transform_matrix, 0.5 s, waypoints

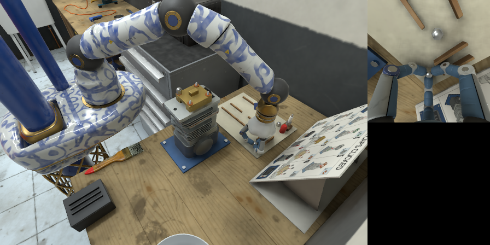R 433 -450 11, 0 0 -100, 38 -92 0, 11, tips 0 -14 132, 12 7 132, -11 6 132. Base. Camera -11 -678 622, 36 58 -73, 82 -57 -4
matrix: 0.925 0.380 -0.004 0.433 0.380 -0.925 -0.002 -0.450 -0.004 0.000 -1.000 0.011; gripper: 0.011; thumb: 0.000 -0.014 0.132; index: 0.012 0.007 0.132; middle: -0.011 0.006 0.132
base: 0.000 0.000 0.000

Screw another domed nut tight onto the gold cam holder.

matrix: 0.925 0.379 -0.003 0.433 0.379 -0.925 0.005 -0.451 -0.001 -0.006 -1.000 0.021; gripper: 0.000; thumb: 0.000 -0.008 0.128; index: 0.005 0.003 0.127; middle: -0.003 0.002 0.126
base: 0.000 -0.001 0.000
